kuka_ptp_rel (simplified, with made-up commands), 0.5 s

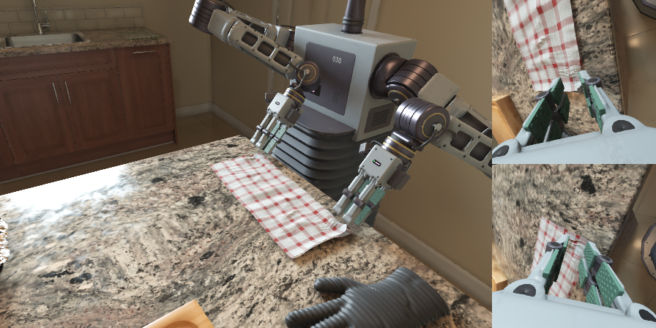R joints 112 13 -103 132 67 -90 33, 382 53 45, 63 -1 -78, -78 2 -63, 28. L joints -37 55 52 143 73 -86 114, 404 411 48, 50 -11 -86, -87 -3 -50, 28. Torso joints 257. Camera 910 748 493, -48 -71 -51, -84 54 3

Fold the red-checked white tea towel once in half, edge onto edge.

R: PTP_REL {A1 0.10, A2 7.05, A3 8.74, A4 -1.26, A5 17.20, A6 1.09, A7 -10.16}
L: PTP_REL {A1 3.25, A2 7.51, A3 4.72, A4 -4.19, A5 10.29, A6 -12.76, A7 2.46}
